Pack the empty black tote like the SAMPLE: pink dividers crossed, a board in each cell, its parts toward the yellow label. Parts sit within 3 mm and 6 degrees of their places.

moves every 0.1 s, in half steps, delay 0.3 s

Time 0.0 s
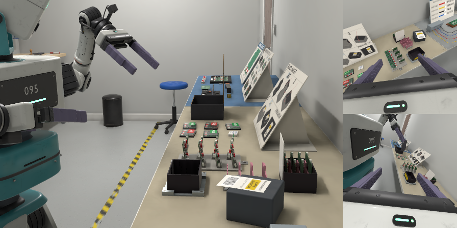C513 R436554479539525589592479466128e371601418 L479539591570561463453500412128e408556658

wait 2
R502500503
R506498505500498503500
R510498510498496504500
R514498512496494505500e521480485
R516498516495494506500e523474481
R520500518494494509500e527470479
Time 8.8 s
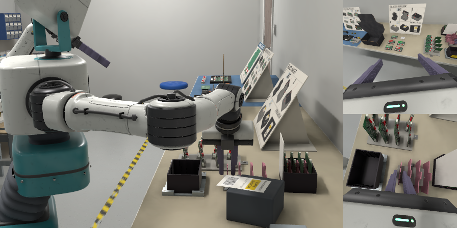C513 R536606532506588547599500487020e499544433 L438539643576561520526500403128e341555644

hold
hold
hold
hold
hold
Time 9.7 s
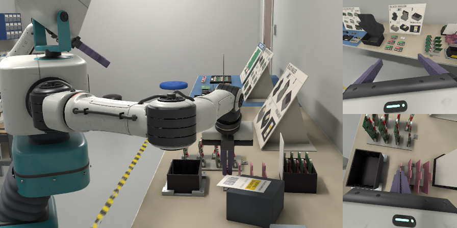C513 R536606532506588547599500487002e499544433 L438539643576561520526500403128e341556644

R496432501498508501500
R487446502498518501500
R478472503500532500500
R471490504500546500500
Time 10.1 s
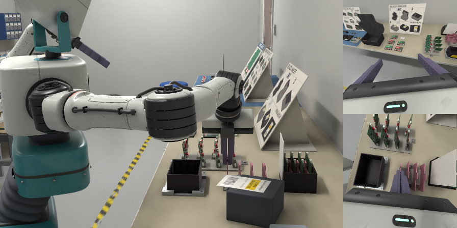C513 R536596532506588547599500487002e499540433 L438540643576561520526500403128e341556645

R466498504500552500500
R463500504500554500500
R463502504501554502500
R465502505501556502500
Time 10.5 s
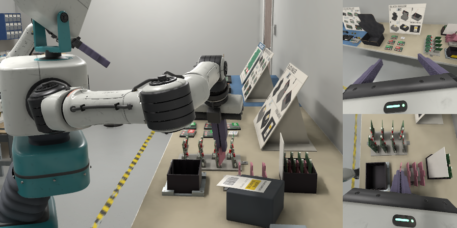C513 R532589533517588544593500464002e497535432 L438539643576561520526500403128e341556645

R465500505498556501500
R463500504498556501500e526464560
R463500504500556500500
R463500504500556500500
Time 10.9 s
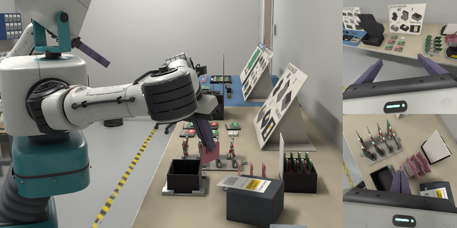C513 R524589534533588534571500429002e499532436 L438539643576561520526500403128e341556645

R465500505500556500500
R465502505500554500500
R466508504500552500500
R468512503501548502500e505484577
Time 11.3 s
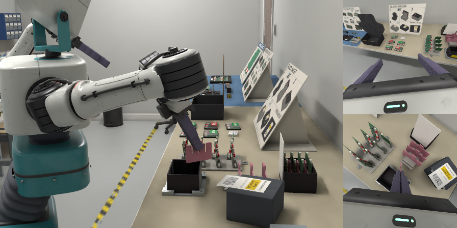C513 R516589535544588516535500406002e505524451 L438539643576561520526500403128e341555644

R477514502500534503500
R488510501500518500500
R496508501500508500500
hold
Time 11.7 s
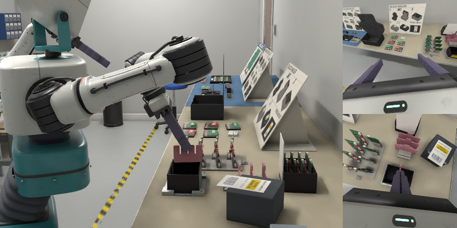C513 R509590536547588500501500400002e508520469 L438539643576561520526500403128e341555644

hold
hold
R500502500
R501508502
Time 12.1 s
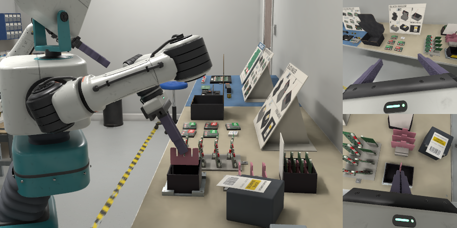C513 R507592536547588494488499401002e508520473 L438539643576561520526500403128e341555644

R501516502
R500524500
R499530498
R500530500502500499500
R500530500
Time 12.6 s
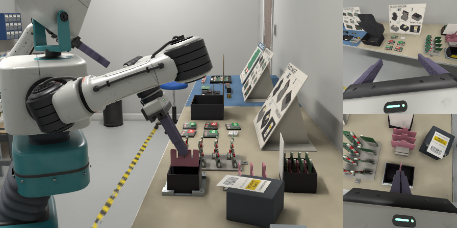C513 R507593536547588494488499401002e508521474 L438539643576561520526500403128e341556644

R500530500
R500530500
R500528500
R500518500
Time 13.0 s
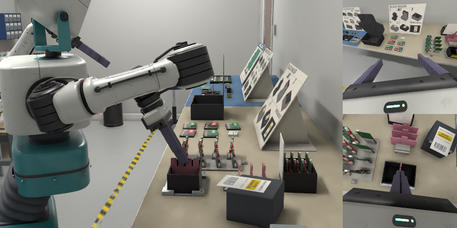C513 R507600536547588494488500401002e509525475 L438539643576561520526500403128e341556644

R500510500
hold
R498502501
hold
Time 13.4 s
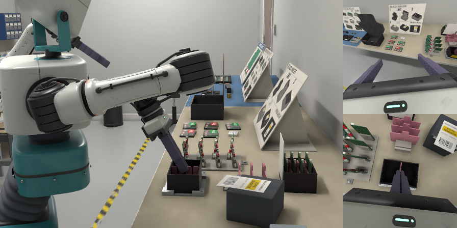C513 R507606536547588494488500401002e510528476 L438539643576561520526500403128e341556644

hold
R500502500501500502510
R500502500501500502506
hold
hold
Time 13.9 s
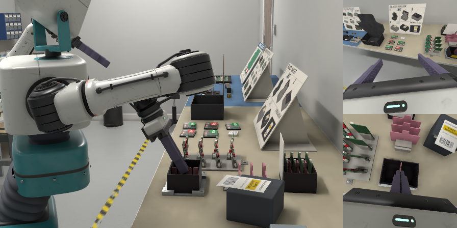C513 R507606536547588494488500401002e510528476 L438539643576561520526500403128e341555644

R500498500
R500488500
R500474500
R500454500
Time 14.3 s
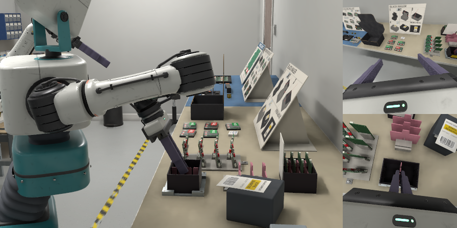C513 R507607536547588495488500401006e510529476 L438539643576561520526500403128e341556644

R502438499499498498513
R510448497499490498500e489468478
R520468498499480498500
R532486497500464497500
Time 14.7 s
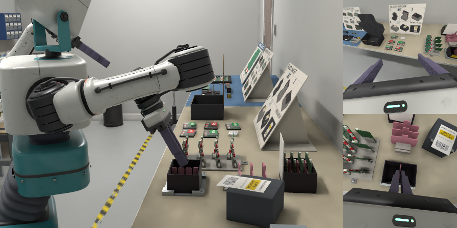C513 R507599536547588495488501401006e510526474 L438539643576561520526500403128e341556644

R541496496500452497500
R544500493499446496500
R545500495501444494500
R545500495502444496500
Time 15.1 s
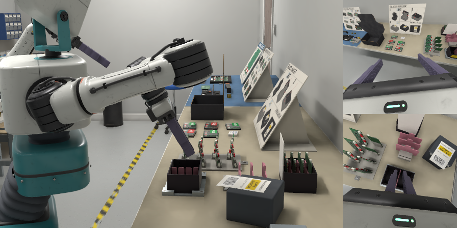C513 R512593535548587505509500400019e508522466 L438539643576561520526500403128e341555644

R547500494502446496500e465526409
R547500494504446495500e462528419
R545500495504444495500e463526431
R545500495504444495500
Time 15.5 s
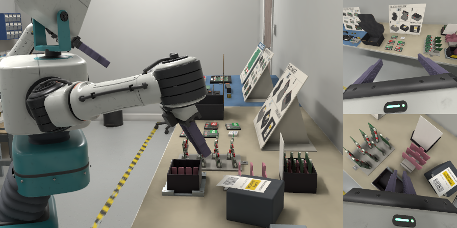C513 R522593534544586525549500413019e503528445 L438539643576561520526500403128e341556644

R547500494503444498500
R547500494503444498500
R545498495505444497500
R543500494505448497500
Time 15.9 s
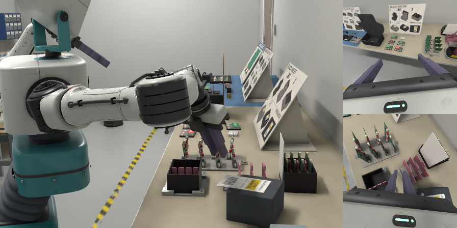C513 R532593533532584544580500441019e496533431 L438539643576561520526500403128e341556644

R535502495503454498500
R523506498503470498500
R512510499502484499500
R504512499
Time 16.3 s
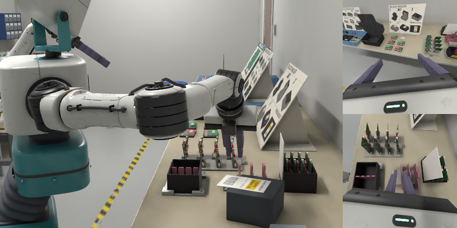C513 R542593531513582556597501477019e495538429 L438539643576561520526500403128e341556644

R500510500
R500506500
hold
hold
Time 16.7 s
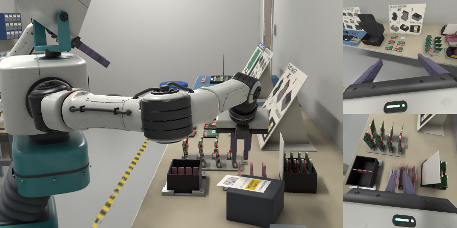C513 R545595531507581558599501488019e497540431 L438539643576561520526500403128e341556644

R500506500
R500512500
R500522500
R502528499
R502524499
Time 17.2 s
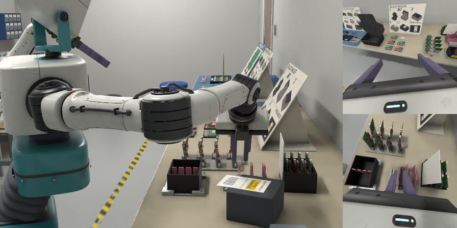C513 R545596531507581558599500487019e497541431 L438539643576561520526500403128e341555644

R500516500
hold
hold
R500500500500500500480
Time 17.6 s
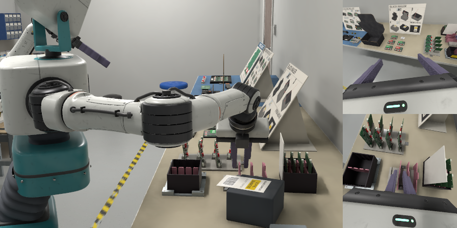C513 R545601531507581558599501488019e497543431 L438539643576561520526500403128e341556644

hold
hold
hold
hold
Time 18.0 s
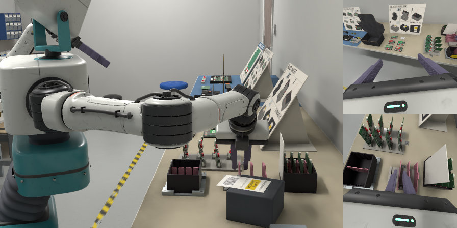C513 R545602531507581558599500488019e497543431 L438539643576561520526500403128e341555644

hold
R500488500
R500472500
R499446498
R497426500e497470500
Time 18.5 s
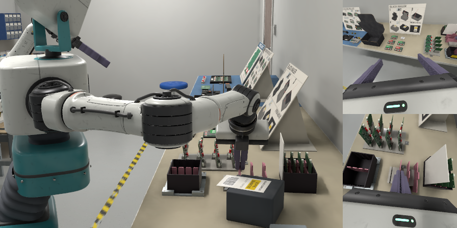C513 R545602531507581558599500488002e497543431 L438539643576561520526500403128e341556644

R480432502e494470495
R456452507e488480486
R426474510e481486479
R403492512500498500500
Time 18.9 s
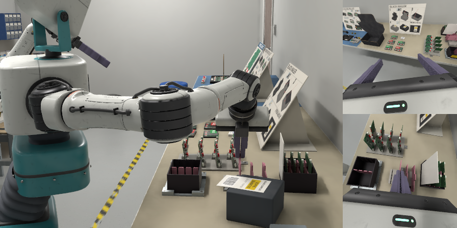C513 R545591531507581558599500487002e497539431 L438539643576561520526500403128e341555644

R394498513
R393500515
R394508513
R405512511
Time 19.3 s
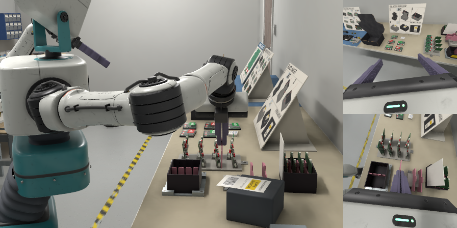C513 R529584533508581558599500488002e493536426 L438539643576561520526500403128e341556645

R433514508
R462512505
R484508502
hold
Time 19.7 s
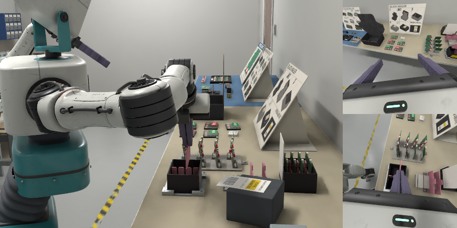C513 R507585536508581558599499488002e489536423 L438539643576561520526500403128e341556645

hold
R501500502
hold
R500504500
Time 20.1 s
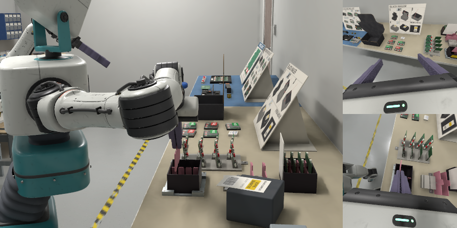C513 R502587536507581558599500488002e489536423 L438539643576561520526500403128e341556645

R500508500
R500516500
R500524500
R500530500e500500500
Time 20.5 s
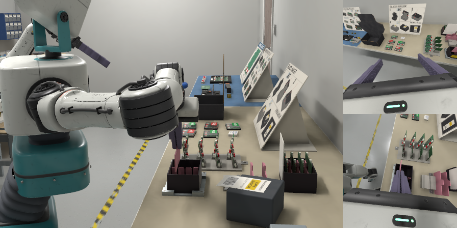C513 R502588537507581558599500488002e490536423 L438539643576561520526500403128e341556645

R500530500e501502502
R500528500
R499530498
R500530500
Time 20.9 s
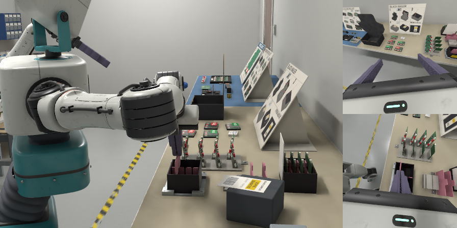C513 R502593537507581558599500488002e490537423 L438539643576561520526500403128e341556644

R500528500
R500520500
R502510499
R502504499
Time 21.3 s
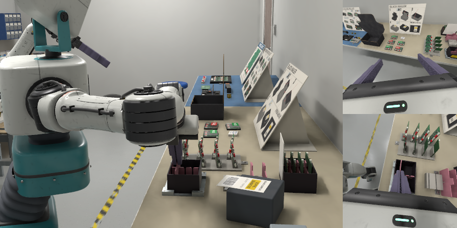C513 R502600537507581558599500488002e490539423 L438539643576561520526500403128e341556644

hold
hold
R500500500500500500510
R500500500500500500507
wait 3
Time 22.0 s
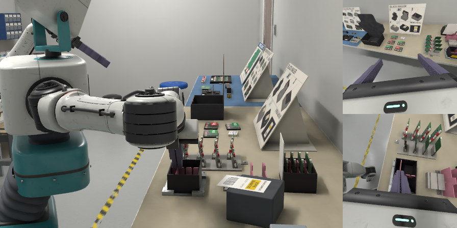C513 R502602537507581558599500488002e490540423 L438539643576561520526500403128e341556644

hold
R500496500
R500486500
R502472499500500500512
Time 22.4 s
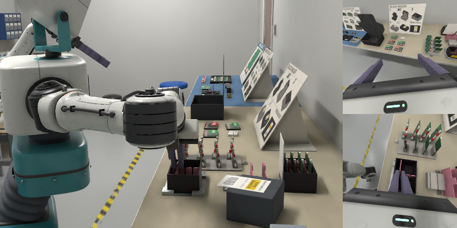C513 R502602537507581558599500488008e490540423 L438539643576561520526500403128e341556644

R506458498
R525460497
R553478495
R575492491
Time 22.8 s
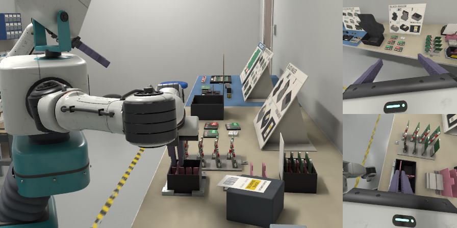C513 R502599536507581558599500488008e490540423 L438539643576561520526500403128e341556644

R588500489e509498509
R597500488
R600498488
R600500488
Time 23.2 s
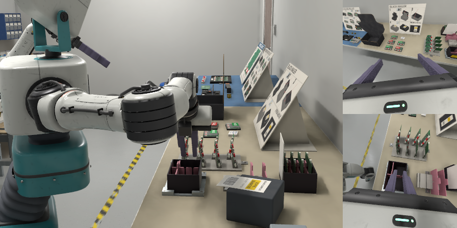C513 R512593535506581558599500488020e490539423 L438539643576561520526500403128e341556644

R598502487
R592500489500502497500
R582500488
R562502491
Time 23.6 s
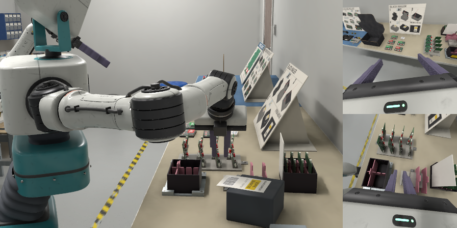C513 R534593533506581558599501489020e494539427 L438539643576561520526500403128e341556644

R534510496
R513514498
R503512500
R500508500e500498500
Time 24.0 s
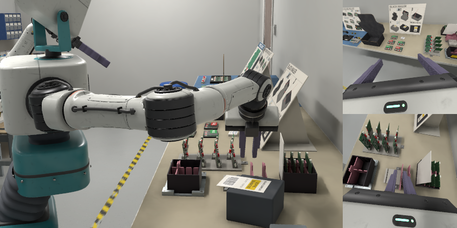C513 R552593530507581558599500488020e499540433 L438539643576561520526500403128e341556644

Re500496500
hold
hold
R500500500
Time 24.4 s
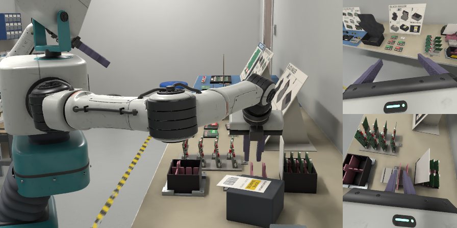C513 R553595530507581558599500488020e499541434 L438539643576561520526500403128e341556644

R500502500
R500506500
R500516500
R500526500
R500526500
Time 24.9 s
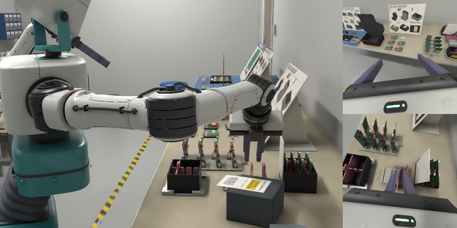C513 R553596530507581558599500488020e499541434 L438539643576561520526500403128e341555644

R500518500
R498512501
hold
R500500500
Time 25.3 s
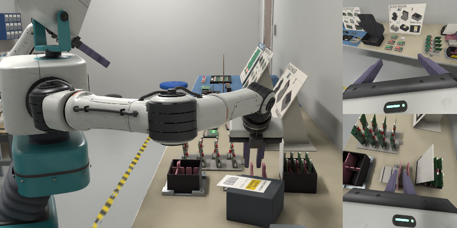C513 R553600530507581558599500488020e499543434 L438539643576561520526500403128e341555644

R500498500500500500480
hold
hold
hold
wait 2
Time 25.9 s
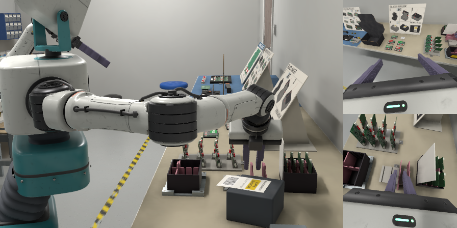C513 R553601530507581558599500488020e499543434 L438539643576561520526500403128e341555644

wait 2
R500492500
R500478500
R500454500
R497434500
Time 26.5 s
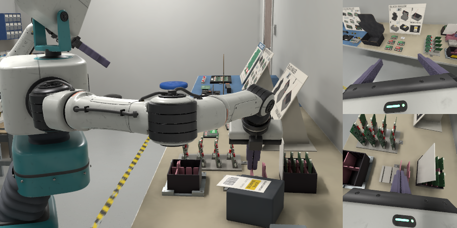C513 R553601530507581558599500488002e499543434 L438539643576561520526500403128e341555644

R490432500e496472498
R475444503e493474493
R447468508e485482482
R422488511
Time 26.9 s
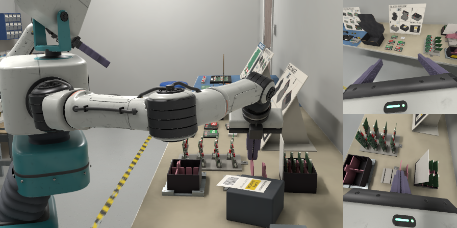C513 R553592530508581558599500488002e499540434 L438539643576561520526500403128e341555644

R408498511
R403500512501498502500
R400500512
R402500513
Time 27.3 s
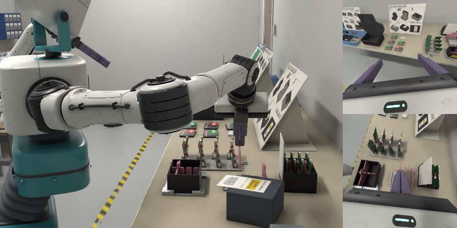C513 R542584532508581558599499488002e496536430 L438539643576561520526500403128e341556644

R408508511
R418514509
R444514508e494494495
R469510505
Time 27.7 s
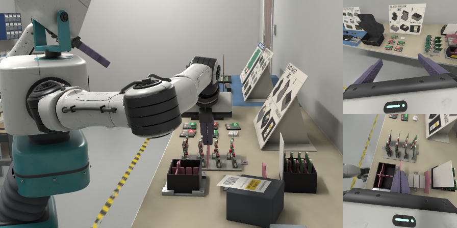C513 R520584534508581558599499488002e491536424 L438539643576561520526500403128e341555644

R487506502
hold
hold
hold
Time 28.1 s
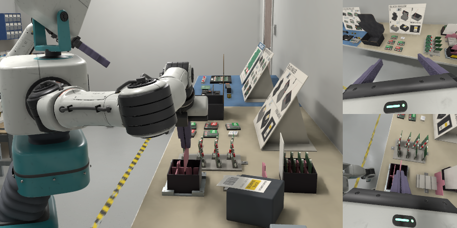C513 R507587536507581558599500488002e489535423 L438539643576561520526500403128e341555644

R500504500
R500508500
R500516500
R499524498
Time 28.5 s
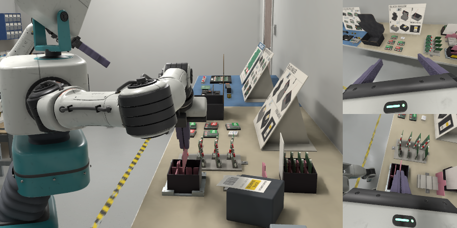C513 R507587536507581558599500488002e489535423 L438539643576561520526500403128e341555644

R500528500
R500530500
R500530500
R500530500
